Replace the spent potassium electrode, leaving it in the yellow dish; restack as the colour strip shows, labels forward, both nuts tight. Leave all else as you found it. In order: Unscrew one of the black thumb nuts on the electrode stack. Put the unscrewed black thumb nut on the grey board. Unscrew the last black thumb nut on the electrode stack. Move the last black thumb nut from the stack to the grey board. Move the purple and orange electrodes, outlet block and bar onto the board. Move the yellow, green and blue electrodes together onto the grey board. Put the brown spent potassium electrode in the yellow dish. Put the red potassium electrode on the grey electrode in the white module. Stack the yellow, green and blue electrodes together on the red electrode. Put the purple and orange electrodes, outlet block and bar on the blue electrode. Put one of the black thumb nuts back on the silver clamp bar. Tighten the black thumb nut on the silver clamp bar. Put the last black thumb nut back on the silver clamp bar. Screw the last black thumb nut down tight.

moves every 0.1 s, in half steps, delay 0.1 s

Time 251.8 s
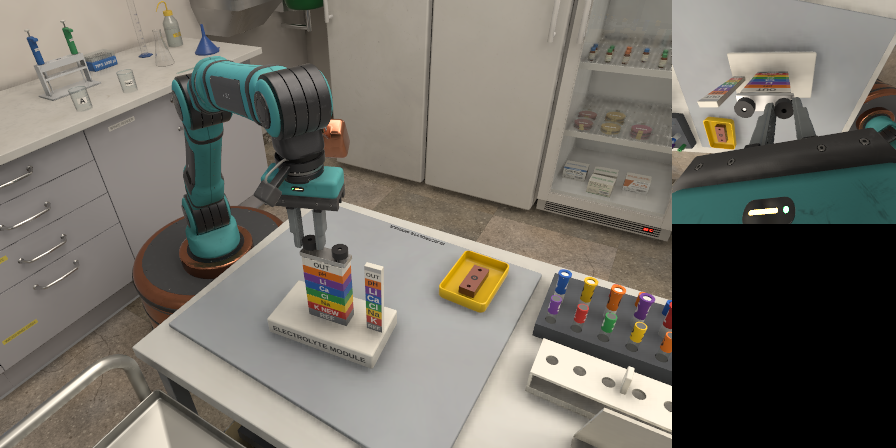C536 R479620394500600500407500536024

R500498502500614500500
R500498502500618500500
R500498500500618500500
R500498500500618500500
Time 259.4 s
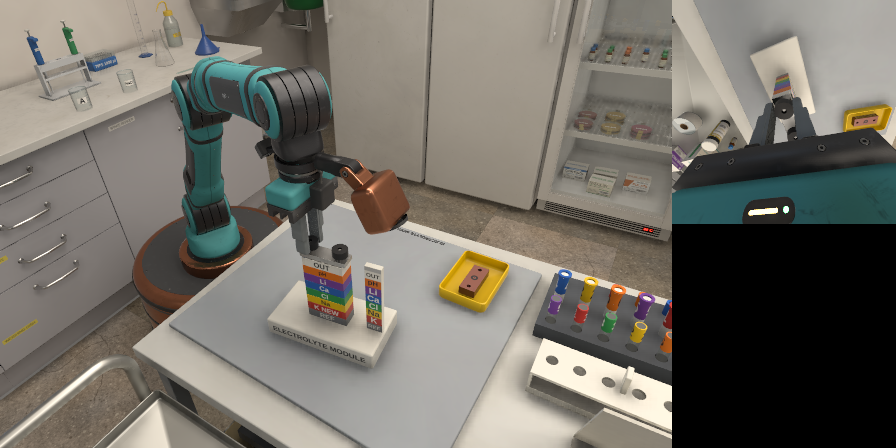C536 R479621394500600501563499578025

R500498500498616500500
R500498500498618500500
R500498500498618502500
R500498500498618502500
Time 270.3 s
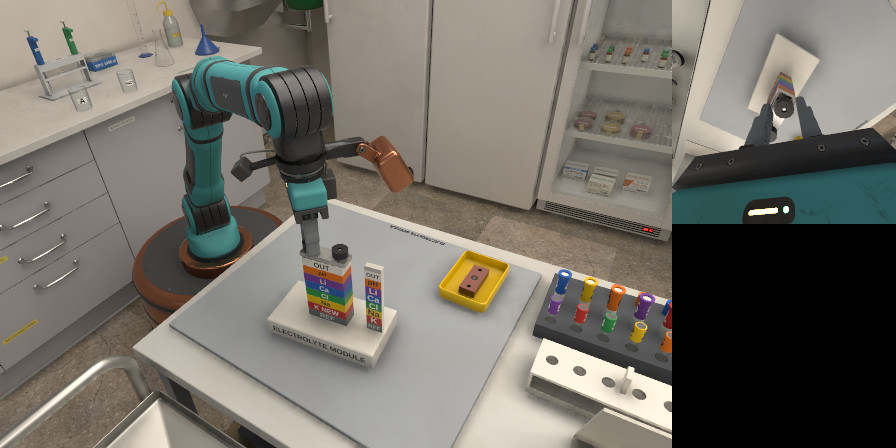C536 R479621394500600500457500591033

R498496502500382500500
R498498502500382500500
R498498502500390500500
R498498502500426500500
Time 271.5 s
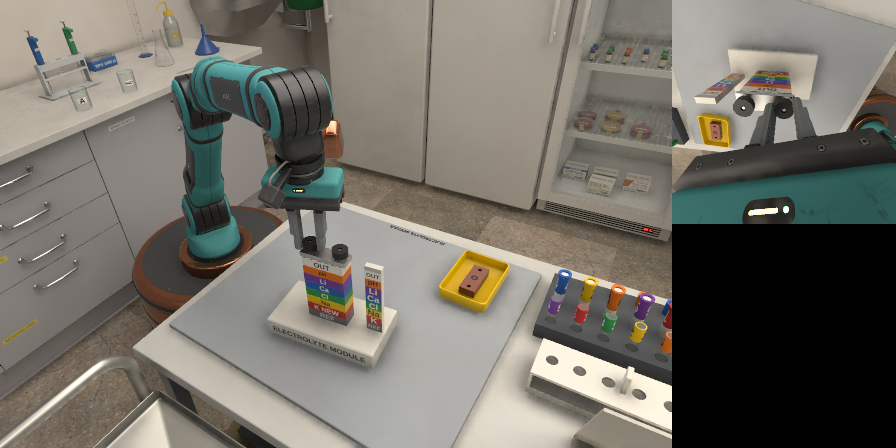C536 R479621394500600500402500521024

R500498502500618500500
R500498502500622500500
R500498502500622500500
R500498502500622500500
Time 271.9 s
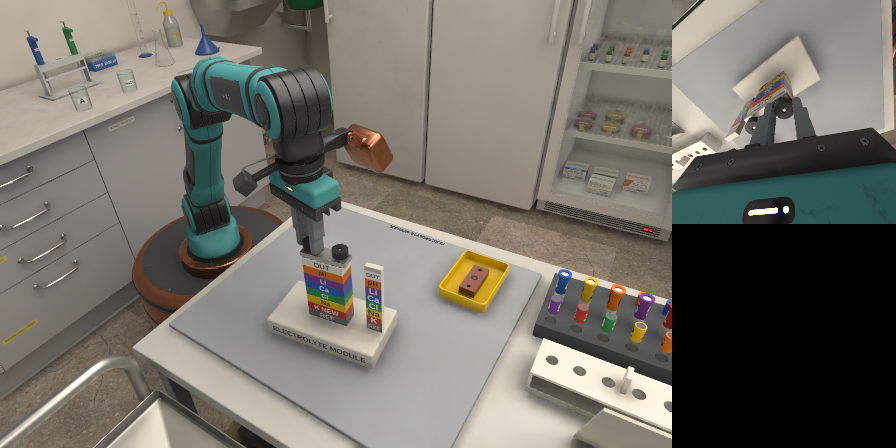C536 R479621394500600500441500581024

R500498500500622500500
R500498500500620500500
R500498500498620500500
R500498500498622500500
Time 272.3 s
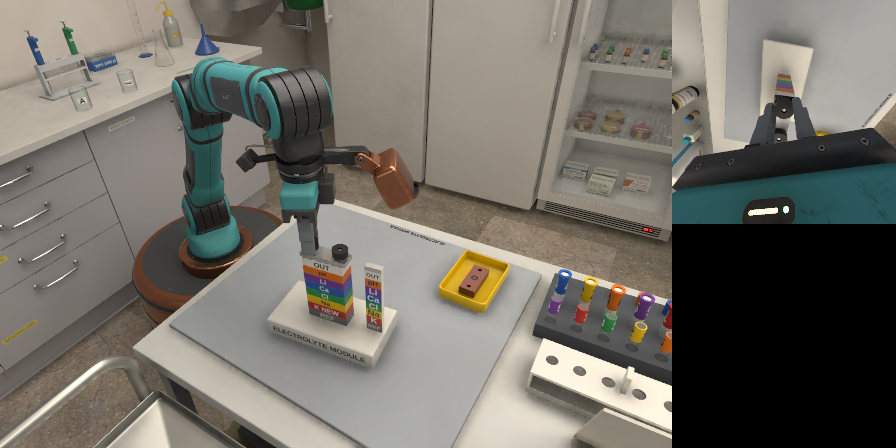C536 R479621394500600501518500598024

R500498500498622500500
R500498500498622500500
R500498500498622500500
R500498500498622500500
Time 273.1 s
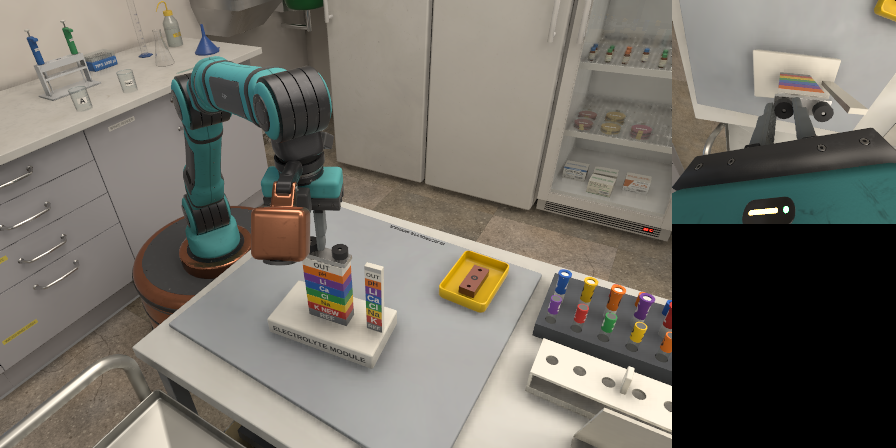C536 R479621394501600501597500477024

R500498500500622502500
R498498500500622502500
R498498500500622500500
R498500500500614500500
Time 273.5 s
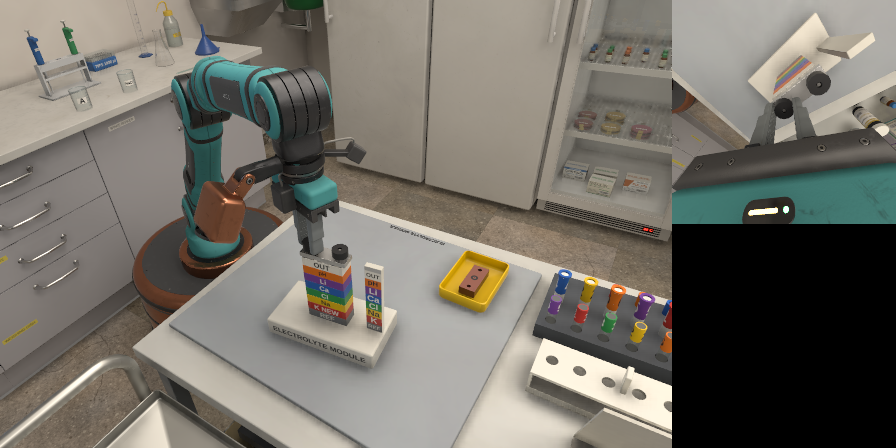C536 R479621394500600500550500414024

R498500500500578500500
hold
hold
hold
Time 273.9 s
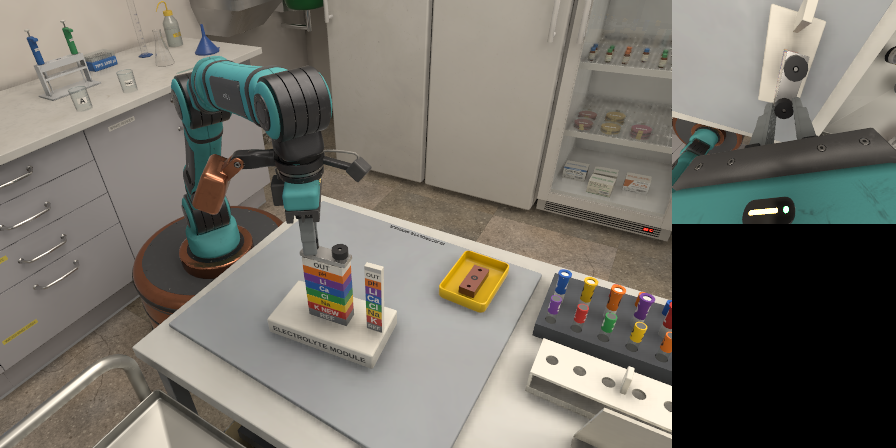C536 R479621394500600500500500400024

R498498500500504502514
hold
hold
hold
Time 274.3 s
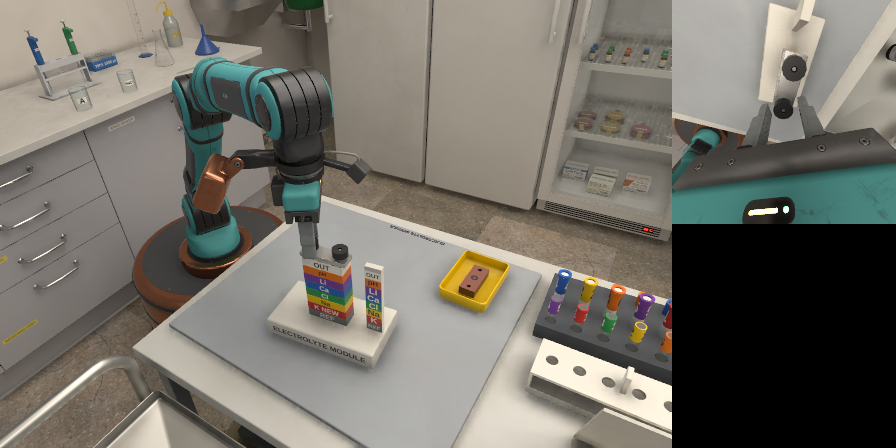C536 R479621394500600500499500400038

R499496504
hold
R500498502
hold
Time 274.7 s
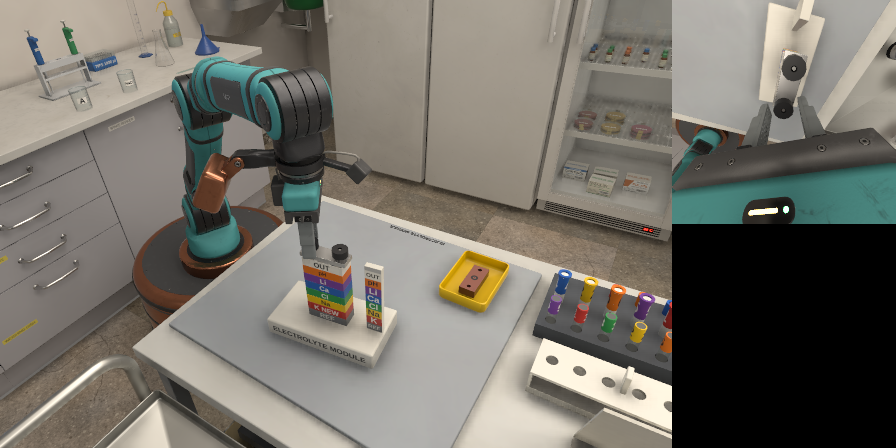C536 R479621394500600500498500400038

hold
hold
R498478502
R499460504
R496454509
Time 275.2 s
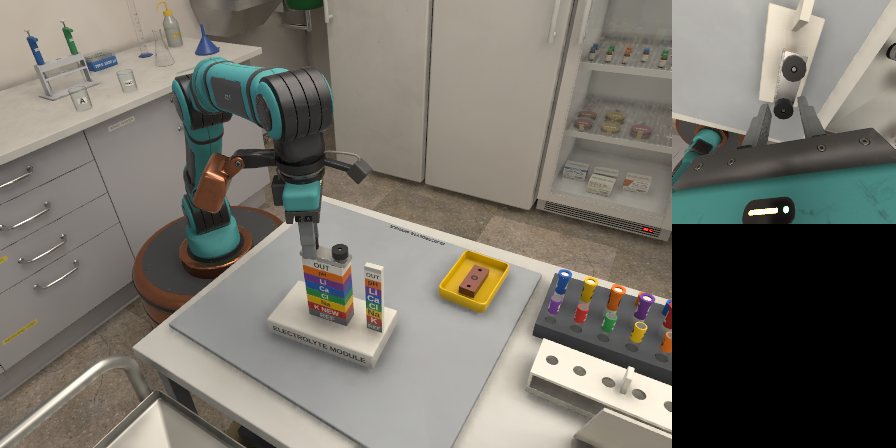C536 R479621394499600500498500400038

R490460519
R478468538
R467476555
R466484557
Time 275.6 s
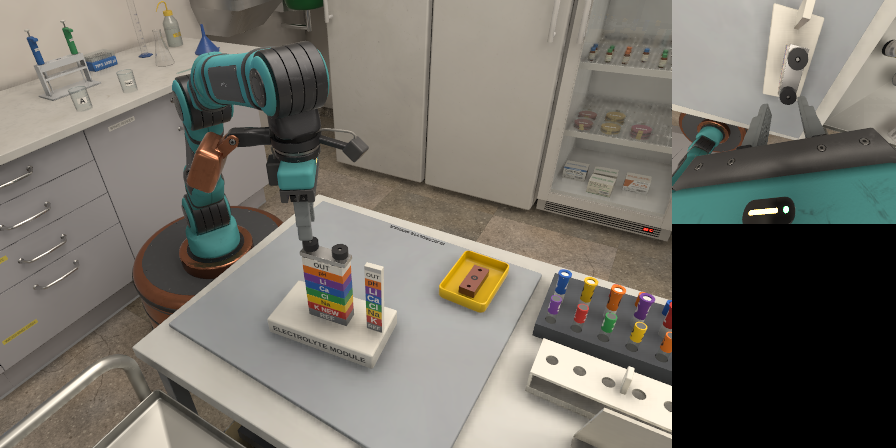C536 R477613397499600500498500400038

R472490547
R485496526
hold
hold
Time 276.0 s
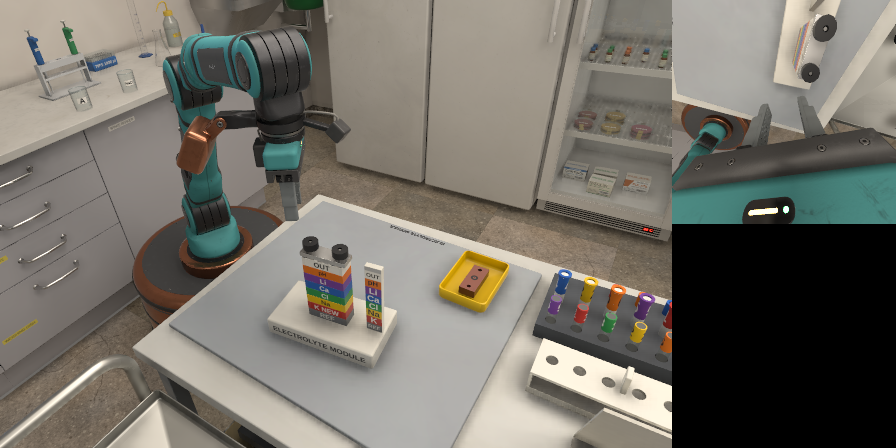C536 R472611406500600500498500400038

hold
hold
hold
hold
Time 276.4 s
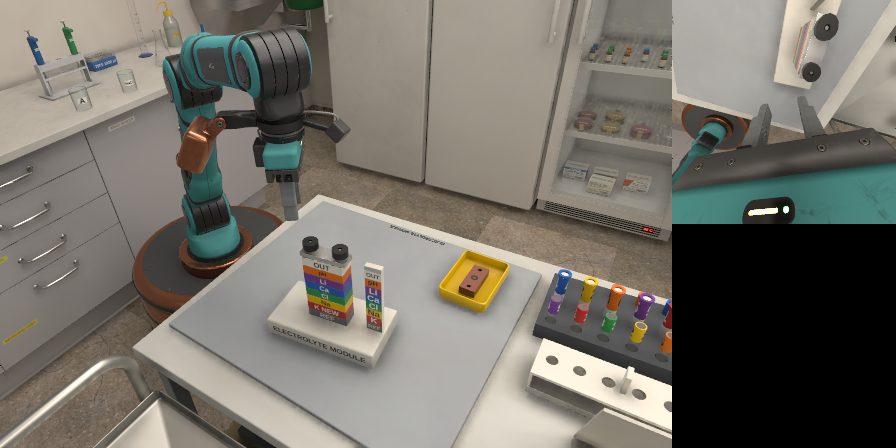C536 R472611406500600500498500400038

R498498502
hold
hold
hold
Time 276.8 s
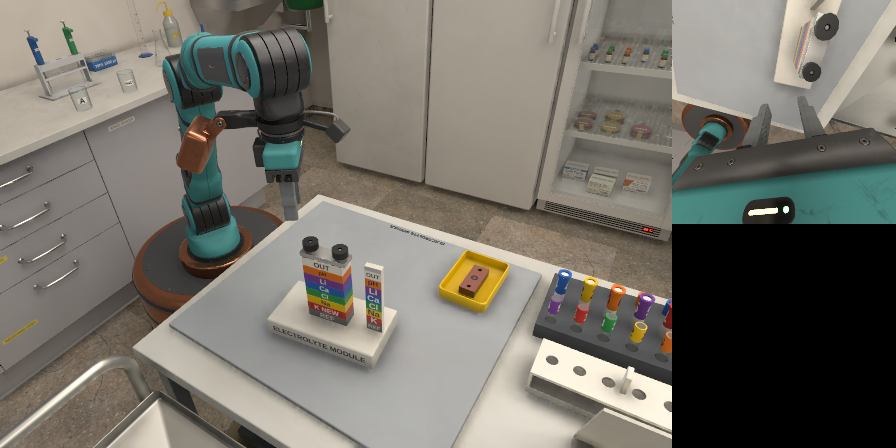C536 R472611406500600500498500400038

hold
hold
hold
hold
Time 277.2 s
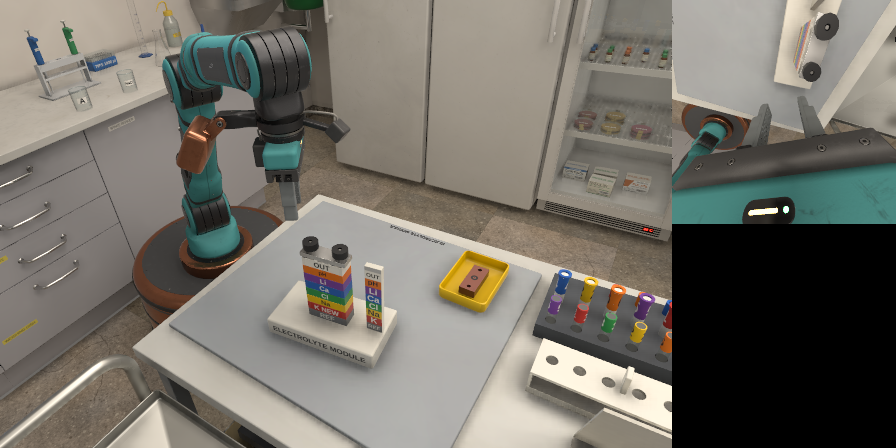C536 R472611406500600500498500400038

done
